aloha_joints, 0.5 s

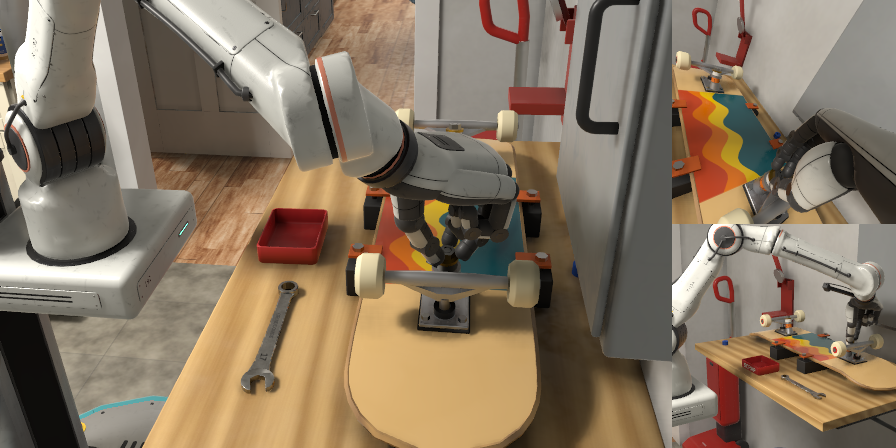R joints 37 28 83 27 86 -117, 642 -199 141, 6 23 -97, 76 62 19, 9, tips 22 51 176, 33 80 177, 8 81 178, -14 59 85, -30 58 77. Torso joints 492. Base. Camera 647 -903 573, -16 85 -50, 99 16 -4
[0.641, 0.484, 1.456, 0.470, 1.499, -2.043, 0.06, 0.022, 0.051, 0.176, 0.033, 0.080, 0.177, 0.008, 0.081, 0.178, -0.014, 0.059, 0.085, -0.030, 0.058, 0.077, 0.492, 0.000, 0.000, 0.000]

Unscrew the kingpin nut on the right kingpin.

[0.609, 0.807, 0.962, 0.048, 2.206, -2.713, 0.00, 0.022, 0.071, 0.169, 0.032, 0.074, 0.174, 0.008, 0.072, 0.173, -0.014, 0.060, 0.081, -0.031, 0.059, 0.074, 0.492, 0.000, 0.000, 0.000]
